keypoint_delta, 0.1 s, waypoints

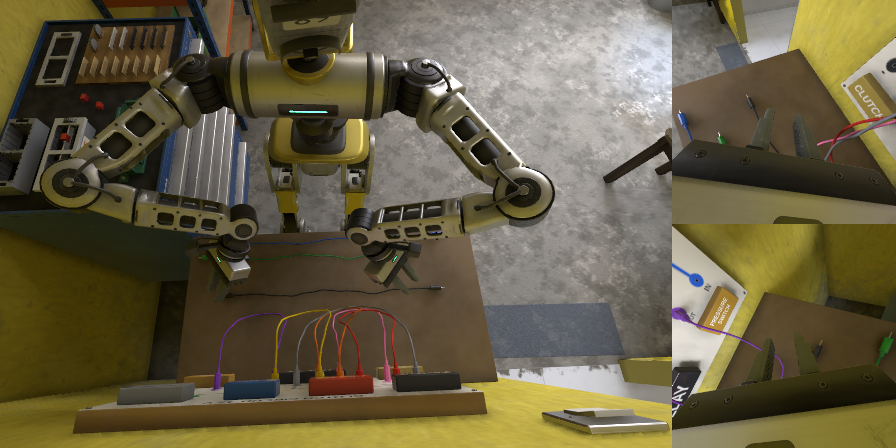R -285 794 132, -43 69 -59, -63 25 74, 28. L 173 780 149, 57 70 -42, -59 0 -81, 28. Base. Camera 952, 0 93 36, 100 0 0

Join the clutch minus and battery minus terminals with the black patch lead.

R503526506472506519476499536 L524534499518500517506500524 B501500500
